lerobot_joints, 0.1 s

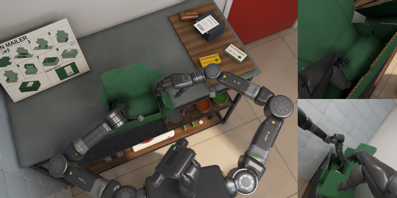R joints 114 44 -99 94 -11 46 108, 492 -20 1008, -7 62 -78, 1 79 62, 90, tips 16 -6 124, 21 99 125, 4 99 125, -13 100 122, -27 96 106. L joints 80 54 -58 125 61 -88 51, 483 187 879, -3 1 -100, -98 21 3, 60, tips 15 -9 125, 21 -83 126, 4 -85 125, -12 -85 122, -27 -87 110. Torso joints 169. Base. Camera -51 112 2191, 41 -3 -91, -17 -98 -4
{"right_j1.pos": 113.9, "right_j2.pos": 43.9, "right_j3.pos": -98.8, "right_j4.pos": 93.5, "right_j5.pos": -11.2, "right_j6.pos": 46.1, "right_j7.pos": 108.4, "right_grip.pos": 94, "right_thumb_x.pos": 15.6, "right_thumb_y.pos": -6.2, "right_thumb_z.pos": 124.3, "right_index_x.pos": 20.7, "right_index_y.pos": 99.1, "right_index_z.pos": 125.4, "right_middle_x.pos": 4.1, "right_middle_y.pos": 99.3, "right_middle_z.pos": 125.1, "right_ring_x.pos": -12.6, "right_ring_y.pos": 100.0, "right_ring_z.pos": 121.9, "right_little_x.pos": -26.8, "right_little_y.pos": 96.0, "right_little_z.pos": 106.5, "left_j1.pos": 80.2, "left_j2.pos": 53.9, "left_j3.pos": -57.7, "left_j4.pos": 124.5, "left_j5.pos": 60.5, "left_j6.pos": -87.6, "left_j7.pos": 50.6, "left_grip.pos": 62, "left_thumb_x.pos": 15.0, "left_thumb_y.pos": -9.4, "left_thumb_z.pos": 124.6, "left_index_x.pos": 20.8, "left_index_y.pos": -83.1, "left_index_z.pos": 125.6, "left_middle_x.pos": 3.7, "left_middle_y.pos": -85.3, "left_middle_z.pos": 125.4, "left_ring_x.pos": -12.2, "left_ring_y.pos": -85.0, "left_ring_z.pos": 121.8, "left_little_x.pos": -27.1, "left_little_y.pos": -86.9, "left_little_z.pos": 109.6, "t1.pos": 169.3, "forward.pos": 0.0, "left.pos": 0.0, "turn_left.pos": 0.0}

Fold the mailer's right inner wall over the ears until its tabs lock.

{"right_j1.pos": 106.9, "right_j2.pos": 49.0, "right_j3.pos": -95.3, "right_j4.pos": 95.2, "right_j5.pos": -3.2, "right_j6.pos": 44.3, "right_j7.pos": 101.1, "right_grip.pos": 95, "right_thumb_x.pos": 15.5, "right_thumb_y.pos": -6.7, "right_thumb_z.pos": 124.5, "right_index_x.pos": 20.6, "right_index_y.pos": 98.7, "right_index_z.pos": 125.4, "right_middle_x.pos": 4.2, "right_middle_y.pos": 98.9, "right_middle_z.pos": 125.0, "right_ring_x.pos": -12.6, "right_ring_y.pos": 100.2, "right_ring_z.pos": 121.9, "right_little_x.pos": -27.1, "right_little_y.pos": 99.6, "right_little_z.pos": 104.8, "left_j1.pos": 79.9, "left_j2.pos": 53.6, "left_j3.pos": -58.2, "left_j4.pos": 123.7, "left_j5.pos": 61.3, "left_j6.pos": -88.0, "left_j7.pos": 50.2, "left_grip.pos": 67, "left_thumb_x.pos": 14.9, "left_thumb_y.pos": -9.3, "left_thumb_z.pos": 124.5, "left_index_x.pos": 20.4, "left_index_y.pos": -83.4, "left_index_z.pos": 125.7, "left_middle_x.pos": 3.7, "left_middle_y.pos": -92.2, "left_middle_z.pos": 127.4, "left_ring_x.pos": -12.2, "left_ring_y.pos": -84.8, "left_ring_z.pos": 121.7, "left_little_x.pos": -27.1, "left_little_y.pos": -86.8, "left_little_z.pos": 109.6, "t1.pos": 168.1, "forward.pos": 0.0, "left.pos": 0.0, "turn_left.pos": 0.0}
